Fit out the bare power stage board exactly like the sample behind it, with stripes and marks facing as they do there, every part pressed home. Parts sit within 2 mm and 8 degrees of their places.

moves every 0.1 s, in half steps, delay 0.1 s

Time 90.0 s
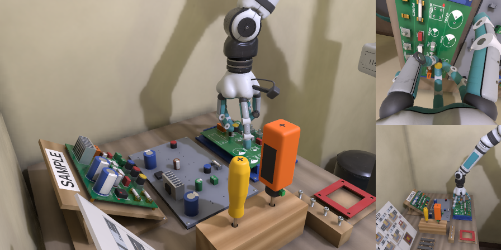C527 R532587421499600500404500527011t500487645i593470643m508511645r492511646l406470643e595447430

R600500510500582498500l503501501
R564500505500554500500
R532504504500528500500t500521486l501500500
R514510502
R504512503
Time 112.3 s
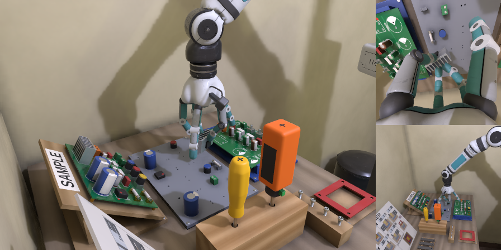C527 R508586409500600500412500548017t500481646i589471645m508513645r492513645l407470644e585458425

R529498552500408500500m501487495r499487494
R528498550502412500500
R525498543502422500500
R520498534500438500500
R516498525500454500500t500517490m502487495r498487495
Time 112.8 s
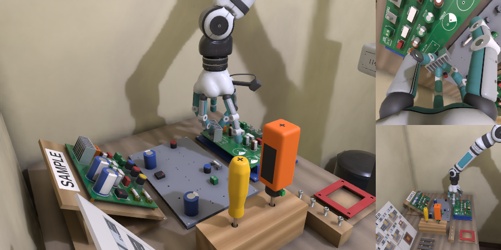C527 R515586423500600500406500467017t500481646i589471645m508513645r491513645l407470644e589453430

R509504516500474500500
R505510507500488500500
R504510503
hold
R502500500m503487495r497487495
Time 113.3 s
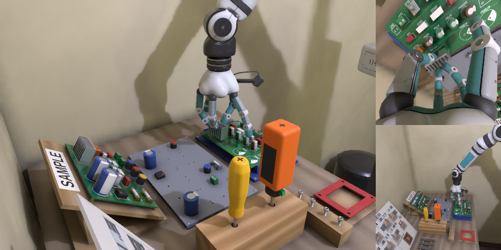C527 R517588426500600500416500446017t500481646i589471645m508513645r491513645l407470644e589453432

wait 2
Rm504487495r496487495
hold
R500500502503500494500
R498504500506500489500
R498504500506500491500m505487496r495487496
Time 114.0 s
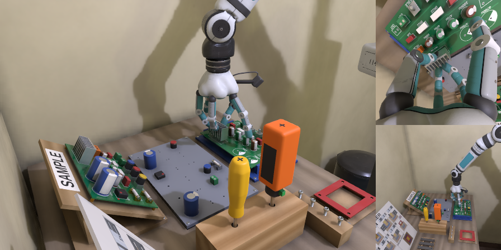C527 R517589426503600501416503446017t500481646i589471645m508513645r491513645l407470644e588453432

R500502500
R502502500t500518489
R502504502
R502508502
R502512502
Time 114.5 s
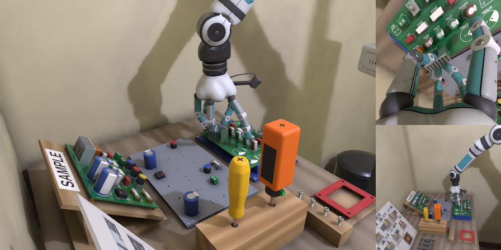C527 R517590426506600503416506446018t500481646i589471645m510513646r490513645l407470644e586455431

R502516502
R504518503
R504516503
hold
hold
R502506500t500511495m503493498r498493498
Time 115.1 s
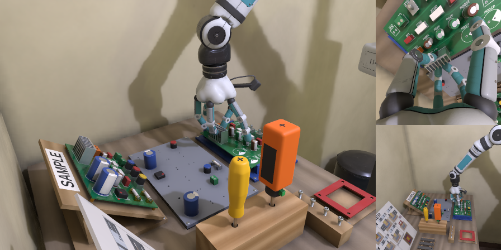C527 R517591426505600503416506446018t500481645i589471645m509512645r490513645l407470644e585457431

R502500500t500502499m500499500r500499500
R504500503t500499500m500501500r500501500
R504498503m501501500r499501500
R504484503
R496470501500502500500t500502499m501499500r499499500
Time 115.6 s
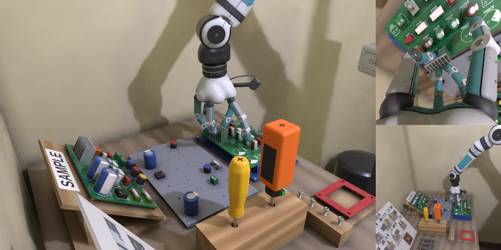C527 R517590426506600503416507446021t500478646i589471645m509514645r490514645l407470644e585456431

R465468500500506502500t500501499
R427478497497512504500i508497496m502502500r499501500l494498496
R391508497497518506500t500500501i515495491m502503501r498503501l489497493
R375534496497522508500i516495490m502503501l486495490
R403544495497516508500t500499501i514496490m501502501l488496490
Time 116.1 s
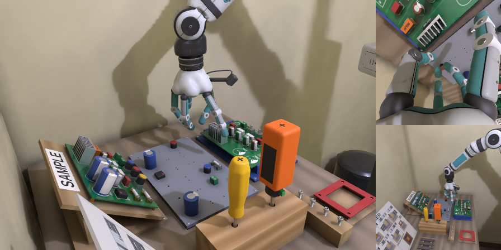C527 R498588425503600502411504455023t500479646i598468640m512515646r488515646l399467639e580462431

R446538496497508506500i509497493r499502500l491497492
R480524500499504504500i507498494r500501500
R496512501499502504500
Ri503499497
Rl499500499
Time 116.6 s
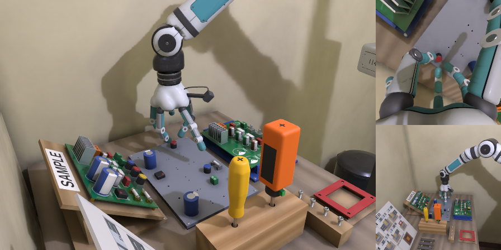C527 R487595424500600500408500461026t500479647i611464630m512517646r488517646l388464630e571475431

hold
hold
R502508500
R502516500
R502520500
R502518502t500502500m499499500
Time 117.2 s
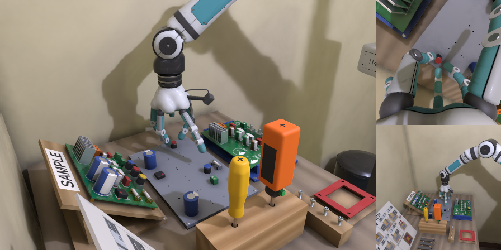C527 R487597424500600500408500461026t500479647i612463629m512517646r488517646l388464629e571476431

R502514502t500505500m497496500r502497500
R502508502
R502502500t500505500m497496500r502497500
Rt500505500m497496500r503496500
Rt500505500m497496500
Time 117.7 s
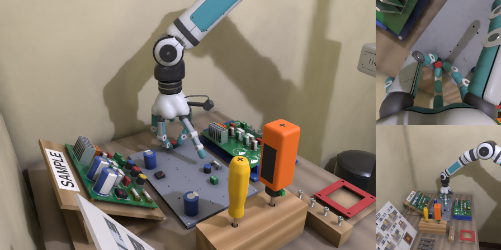C527 R487601424500600500408500461018t500483647i612463629m510513647r489515646l388464629e570478431

Rt500499499m500499499r503496500
Rt500506497m497495497r502497498
Rt500516491i499500502m492488492r507490493l504501504
R502496502t500524485i496501503m487483487r511485488l506502505
R502490502t500525482i494502505m486480484r512483486l506502505
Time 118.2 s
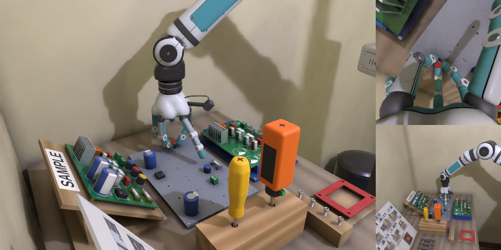C527 R487601424500600500408500461013t500486647i613463629m508512647r491512646l388464630e570478431

R506474501t500524483i494502505l506502505
R518454501500502500500t500523484i494502505m487480485r513484486l506502505
R548434505500504500500i494502505l506502504
R580424508500506500500i494502504r513484487l506502504
R612434510500508500500i494502504l506502504
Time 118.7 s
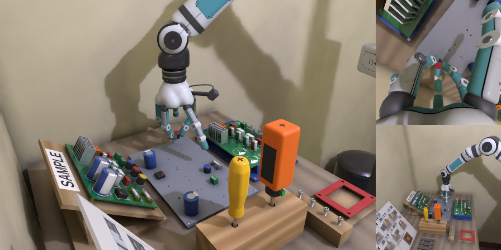C527 R492592425500600500407500463011t500488646i604466636m508511646r491511645l398467638e575469431

R632456512500512498500i494502504l507502504
R642478511500512498500i493502504l507502504
R644494512500512498500i493502504r513484487
R636510512500512498500i493502504l505502502
R620522511498510498500
